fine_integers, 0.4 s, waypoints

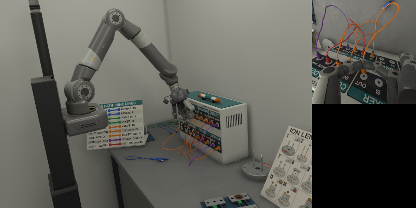R 601 -79 206, 20 -32 -93, -6 94 -34, 0, tips 0 -14 158, 30 102 173, 0 8 160, -30 102 172. Base. Camera -117 -1414 689, 36 90 -25, 91 -39 -11
60131,-7878,20589,-1374,29058,-4955,0,0,-1412,15756,3034,10238,17277,0,776,15982,-3034,10200,17240,0,0,0

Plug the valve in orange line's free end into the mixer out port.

60961,-7758,20832,-1369,29064,-4958,0,0,-1161,15642,3034,10303,17209,0,349,15734,-3034,10287,17225,15,0,4
